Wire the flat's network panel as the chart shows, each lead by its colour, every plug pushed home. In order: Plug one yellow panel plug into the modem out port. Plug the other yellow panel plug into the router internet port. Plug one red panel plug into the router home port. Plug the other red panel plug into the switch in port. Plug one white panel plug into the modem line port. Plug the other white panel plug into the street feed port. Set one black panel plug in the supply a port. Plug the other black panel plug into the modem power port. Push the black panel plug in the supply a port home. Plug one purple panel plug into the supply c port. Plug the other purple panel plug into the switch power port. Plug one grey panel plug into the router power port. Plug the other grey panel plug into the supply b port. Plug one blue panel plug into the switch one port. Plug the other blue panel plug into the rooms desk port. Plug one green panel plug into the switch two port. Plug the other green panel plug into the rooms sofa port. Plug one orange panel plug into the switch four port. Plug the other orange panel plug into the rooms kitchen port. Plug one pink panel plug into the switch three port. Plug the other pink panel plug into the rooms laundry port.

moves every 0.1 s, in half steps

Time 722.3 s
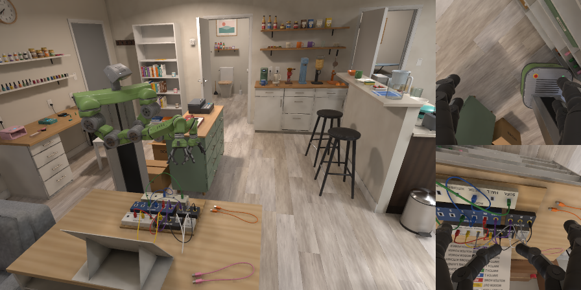C525 R431681579500591459600500500126t518417643i518582643m482518647r482482646e357645615 L445709657500600500420500440126t518574647i518426647m482426647r482574647e377674680

R496478501t500499500e500474500 L497478502e500478500
hold
R497498500
hold
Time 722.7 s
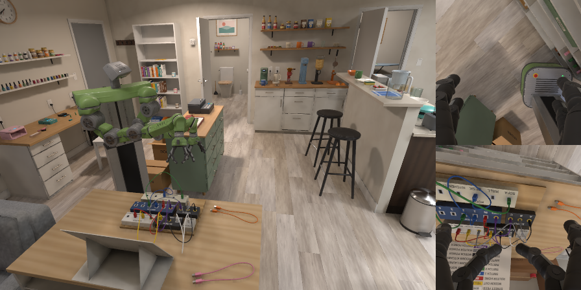C525 R431679579500591459600500500126t518416643i518582643m482518647r482482646e357642615 L445708657500600500420500439126t518574647i518426647m482426647r482574647e377672681

hold
Rt500501500 L497496500
B501501500
B503505500
B506509500
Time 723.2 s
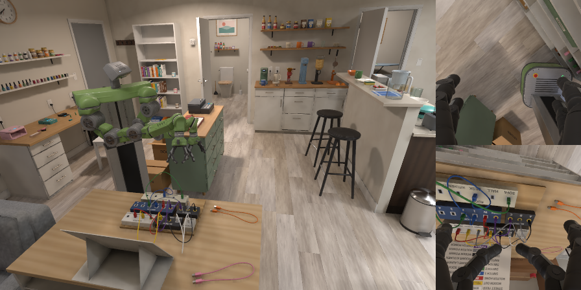C525 R431679579500591459600499500126t518417643i518582643m482518647r482482646e358642615 L446707657500600500420500440126t518574647i518426647m482426647r482574647e378672681

B509514500
B512518500
Rt500499500 B514523500
B517527499
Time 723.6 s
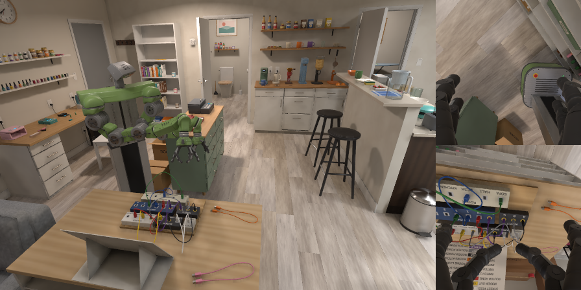C525 R440679580500591459600500500126t518417643i518582643m482518647r482482646e366642616 L454707657500600500420500440126t518574647i518426647m482426647r482574647e386672681

B520531499
B523535500
B525538500
Rt500501500 B527542500
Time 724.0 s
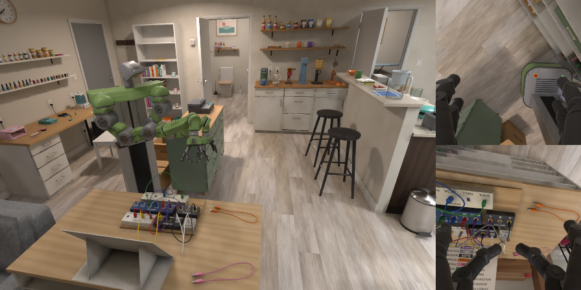C525 R456679581500591459600500499126t518416643i518582643m482518647r482482646e383642617 L471707659500600500420500440126t518574647i518426647m482426647r482574647e403672682

B529545499
B531549499
B533552499
B535555500
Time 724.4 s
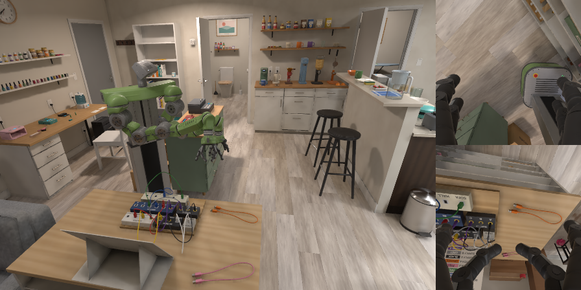C525 R480679583500591459600500499126t518417643i518582643m482518647r482482646e406642619 L494707660500600500420500440126t518574647i518426647m482426647r482574647e426672684

B537557500
B538559500
B539560499
B540562499
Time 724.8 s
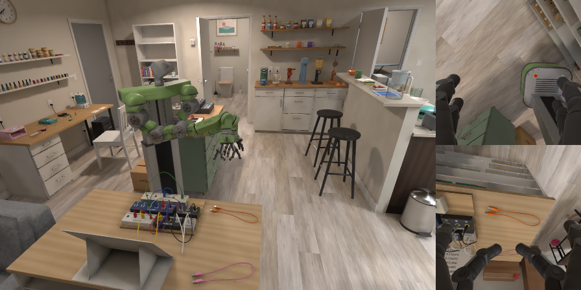C525 R508679585500591459600500499126t518417643i518582643m482518647r482482646e434642621 L523707662500600500420500440126t518574647i518426647m482426647r482574647e454672686

B542564499
B542565500
B542565499
B542566499
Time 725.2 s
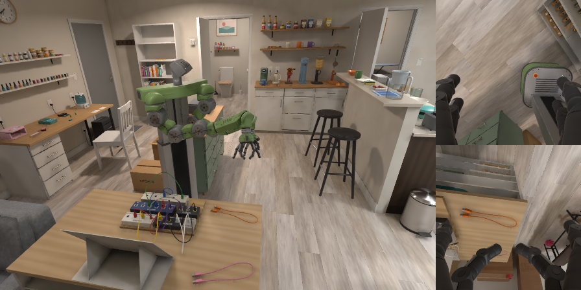C525 R540679587500591459600500499126t518417643i518582643m482518647r482482646e466642623 L554707664500600500420500440126t518574647i518426647m482426647r482574647e486672688

B543566499
B542566500
B542565500
B541564499
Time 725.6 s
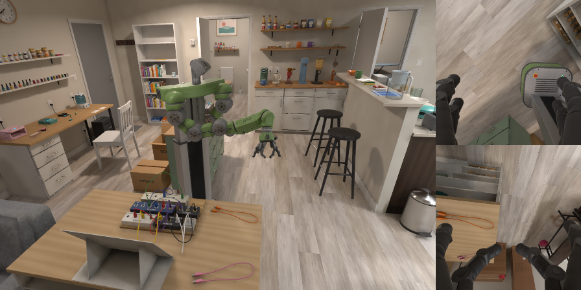C525 R571679589500591459600500499126t518417643i518582643m482518647r482482646e498642625 L586707666500600500420500440126t518574647i518426647m482426647r482574647e518671691

B541563499
B540562499
B539560500
B537557500
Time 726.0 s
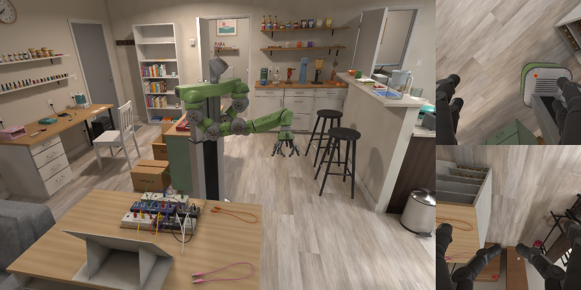C525 R602679591500591459600500499126t518417643i518582643m482518647r482482646e528642627 L616707668500600500420500440126t518574647i518426647m482426647r482574647e548671692

B535555500
B534553499
B532550499
B530547499
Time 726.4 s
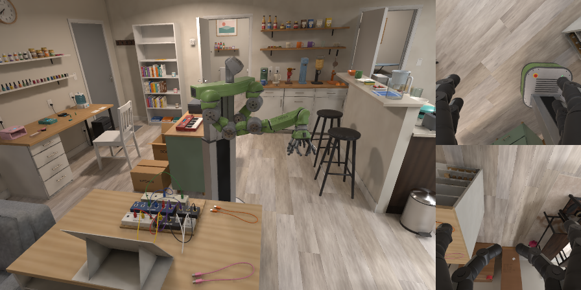C525 R627679592500591459600500498126t518417643i518582643m482518647r482482646e553642629 L642707670500600500420500440126t518574647i518426647m482426647r482574647e574671694

B528544500
L496498501 B526540500
B524536500
B521533499
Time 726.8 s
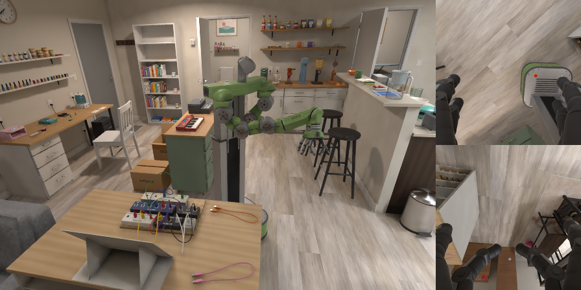C525 R648679594499591459600500498126t518417643i518582643m482518647r482482646e573642630 L663708671500600500420500441126t518574647i518426647m482426647r482574647e594671695

B519529499
B515524500
B513520500
B510515500
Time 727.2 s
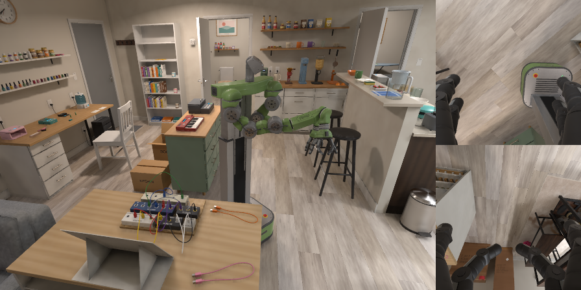C525 R660679594499591459600500498126t518417643i518582643m482518647r482482646e586642631 L675708672500600500420500441126t518574647i518426647m482426647r482574647e606671696

B507511500
B504506500
hold
hold
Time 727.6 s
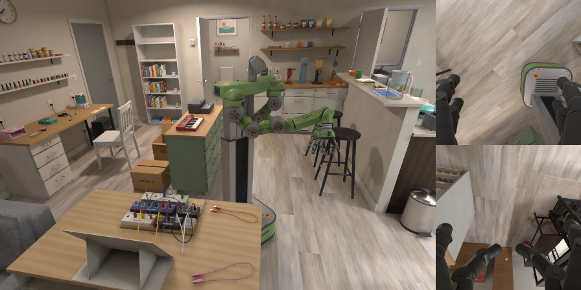C525 R664679594499591459600500498126t518417643i518582643m482518647r482482646e589642631 L679707672500600500420500441126t518574647i518426647m482426647r482574647e610671696

hold
hold
hold
R493484497
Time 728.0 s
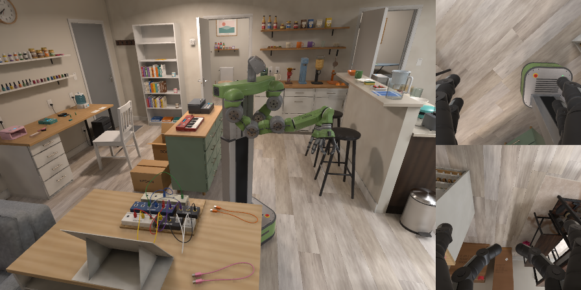C525 R663679594500591459600500498126t518417643i518582643m482518647r482482646e590642631 L678707672500600500420500441126t518574647i518426647m482426647r482574647e610672696

R480470492
R450474479498496501500
R423494469496490508500
R403514461487474524500
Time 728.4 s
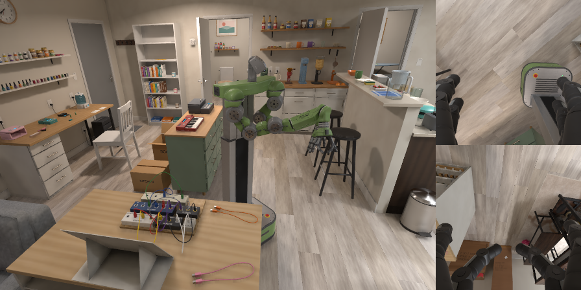C525 R655675591499591458600501502126t518417643i518582643m482518647r482482646e584645630 L678707672500600500420500441126t518574647i518426647m482426647r482574647e610672696

R394528458478458538500
R386540458475454547500
R382546459476458549500e431596510
R379546459479466547500
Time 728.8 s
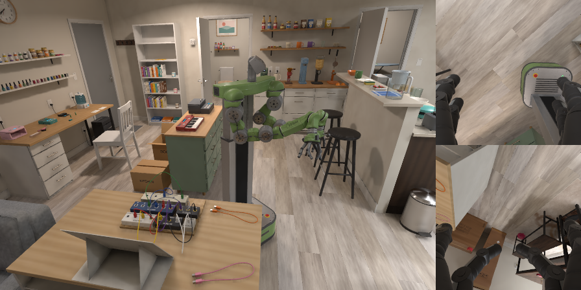C525 R633682581490581443591531528126t518417643i518582643m482518647r482482646e570662632 L678707672500600500419500441126t518574647i518426647m482426647r482574647e610672696

R378546457482472547500
R376544458484478546500
R376546461487482544500
R376544461491488543500
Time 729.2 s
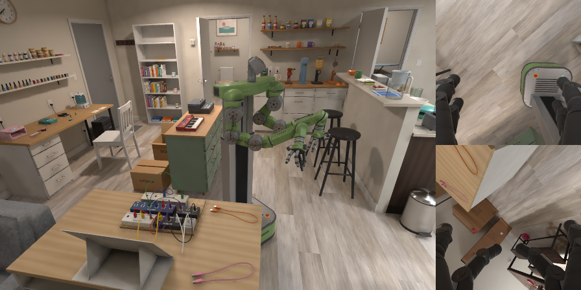C525 R608691572478569431571559538126t518417643i518582643m482518647r482482646e553677633 L678707672500600500420500441126t518574647i518426647m482426647r482574647e611672696

R377542462493492542500
R376540464497496541500
R374540465501498539500
R372538466505500538500
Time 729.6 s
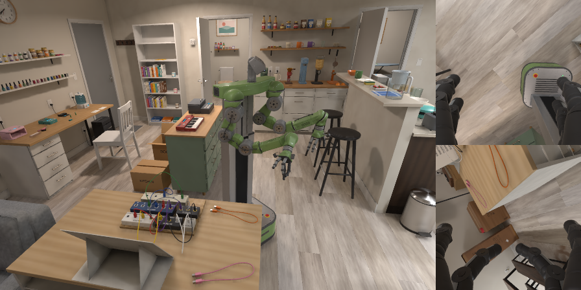C525 R583699565463560429550577539126t518417643i518582643m482518647r482482646e538685635 L678707672500600500420500441126t518574647i518426647m482426647r482574647e611672696

R373536468510504537500
R372534469514506537500
R373532470520508535500
R373530470527512535500
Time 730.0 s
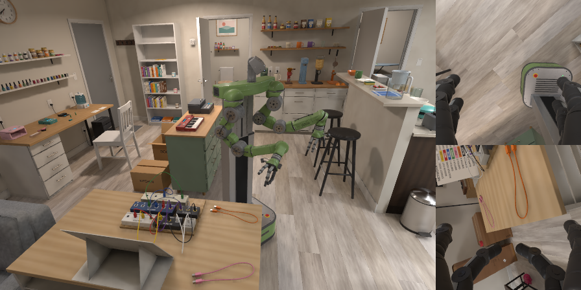C525 R557706558447555436531583546126t518417643i518582643m482518647r482482646e526689637 L678707672500600500420500441126t518574647i518426647m482426647r482574647e611672696

R373530470533514536500
R373530470540516535500
R373530470549516534500
R380528470558518532500
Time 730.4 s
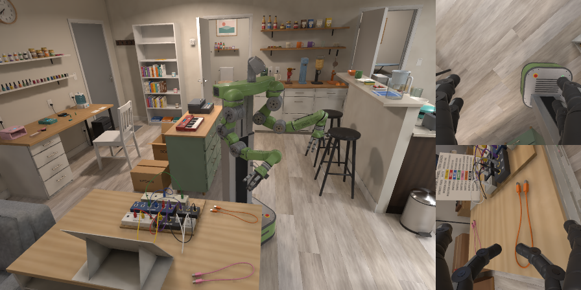C525 R531712552428555458518573566126t518417643i518582643m482518647r482482646e525689635 L678707672500600500420500441126t518574647i518426647m482426647r482574647e611672696

R389528472567518531500
R401530472571516528500
R415532475572512525500
R436532479567510518500
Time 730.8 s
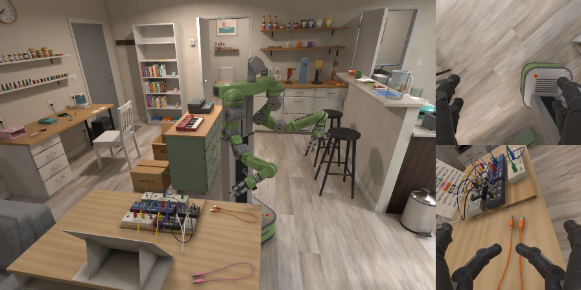C525 R511718547414550493515538591126t518417643i518582643m482518647r482482646e530687621 L678707671500600500420500441126t518574647i518426647m482426647r482574647e611672696

R453532482561508513500
R468530486550504508500
R477528492539502506500
R486528498521500505500
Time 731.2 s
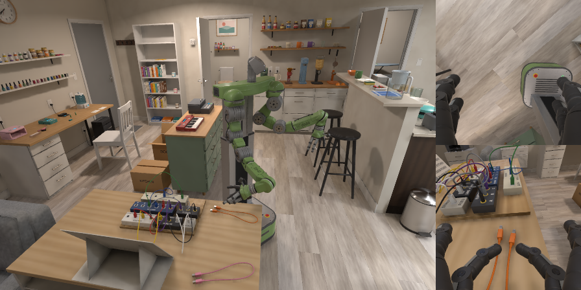C525 R503724545410542514517503598126t518417643i518582643m482518647r482482646e532685607 L678707671500600500420500441126t518574647i518426647m482426647r482574647e611672696

R493528500508500501500
R497518502
R498506501
hold
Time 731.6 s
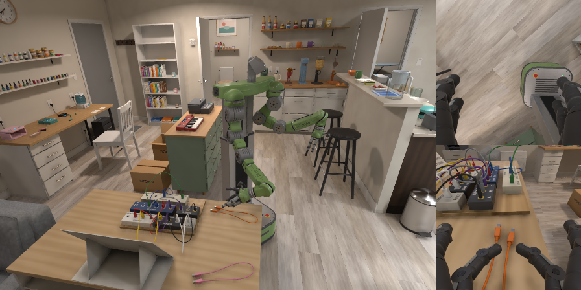C525 R502728545410540516517499598126t518417643i518582643m482518647r482482646e532685605 L678707672500600500420500441126t518574647i518426647m482426647r482574647e611672696

hold
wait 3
R501498502
hold
hold
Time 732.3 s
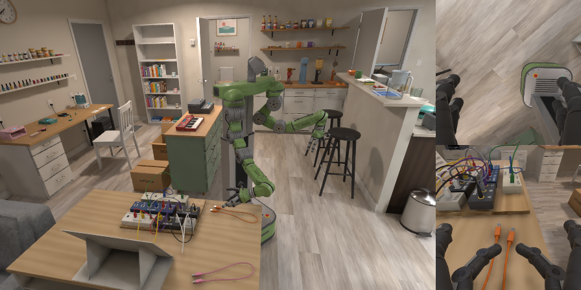C525 R502728545410541516517500598126t518417643i518582643m482518647r482482646e533685605 L678707672500600500420500441126t518574647i518426647m482426647r482574647e611672696

R500500503
hold
R494504502
R485508503500502500500
R475518506500506500500
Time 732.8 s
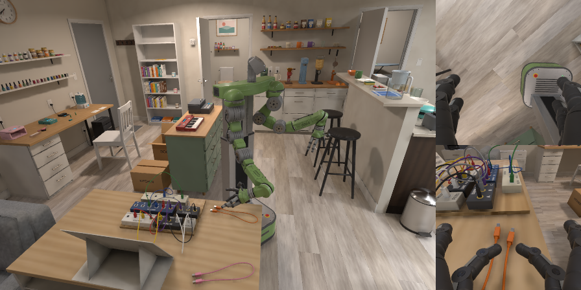C525 R501730545410541517518499598126t518417643i518582643m482518647r482482646e532686605 L678707672500600500420500441126t518574647i518426647m482426647r482574647e611672696

R464526508497508500500
R460530509499508498500
R463534510500506500500
R472532505500504500500
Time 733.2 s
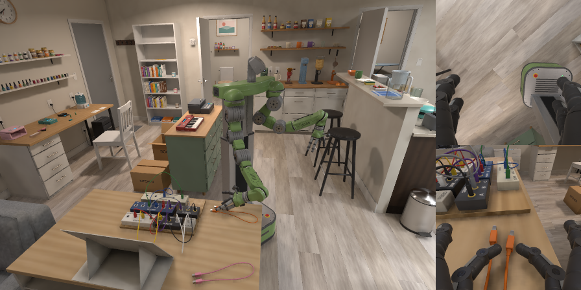C525 R493736547411541522524500597126t518417643i518582643m482518647r482482646e530687604 L678707672500600500420500441126t518574647i518426647m482426647r482574647e611672696

R485532503
R497528502
R500522503
R501512502
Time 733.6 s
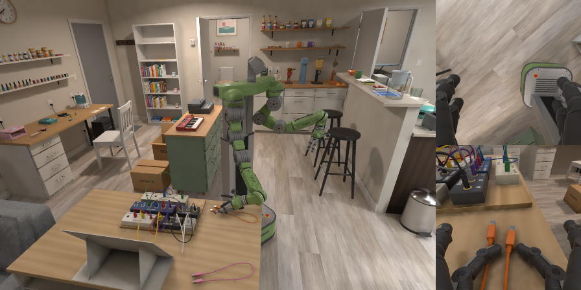C525 R492742547411541522524500597126t518417643i518582643m482518647r482482646e529688603 L678707671500600500420500441126t518574647i518426647m482426647r482574647e611672696

R500506503
hold
hold
hold
Rm500482497r500518497
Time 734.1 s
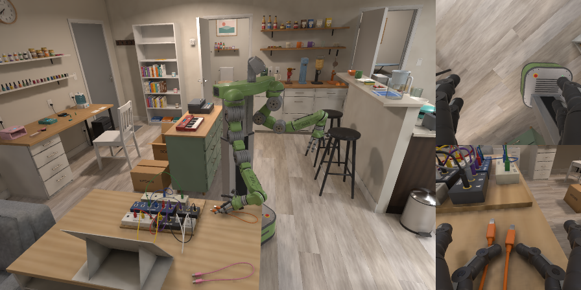C525 R492742547411541522524500597126t518417643i518582643m482518647r482482646e529688603 L678707672500600500420500441126t518574647i518426647m482426647r482574647e611672696

hold
Rm500485497r500513498
R498502501m499491498r500509498
Rt500499500m499491497r500510497
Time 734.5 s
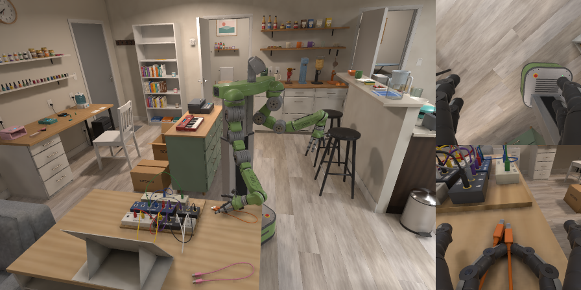C525 R492742547411541522524500597126t518417643i518582643m482510647r482491647e529688603 L678707672500600500420500441126t518574647i518426647m482426647r482574647e611672696

Rm498492497
Rm498492497
Rm498492497
Rm498492497
Rm497492497r501509496
Rm497493497r501509496
Rm497493498r501509497
Rm500487494r500513493
Rm500482490r500515491
hold
